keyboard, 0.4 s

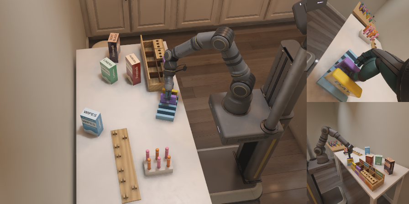R 90 1281 1137, 0 100 0, -20 0 -98, 29, tips 13 19 104, 18 60 105, 3 60 105. Base. Camera 1373, 0 76 65, 100 -1 0

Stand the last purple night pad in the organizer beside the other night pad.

> x9 thumb 0 5 0 index 0 -6 0 middle 1 -5 0
